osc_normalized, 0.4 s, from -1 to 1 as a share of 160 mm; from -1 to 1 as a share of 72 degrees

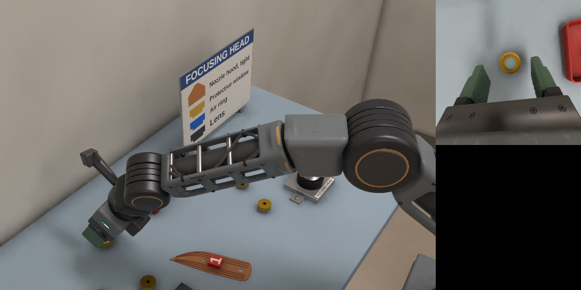R 669 241 59, 57 3 -82, 6 -100 0, 64. Camera 171 650 753, 41 -65 -64, -84 -54 0

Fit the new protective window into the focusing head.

[0.011, 0.000, -0.017, 0.000, 0.000, 0.000, -0.11]
